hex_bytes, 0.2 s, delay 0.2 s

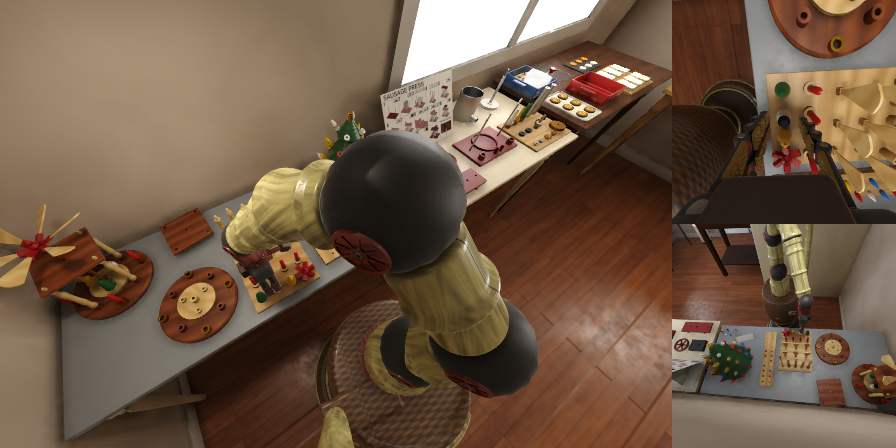R -204 737 265, -1 100 1, -53 -1 85, 48. Base. Camera 1590, 0 84 54, 100 0 0

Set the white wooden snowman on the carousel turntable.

7DD7FF8D58287FC808A39800800800
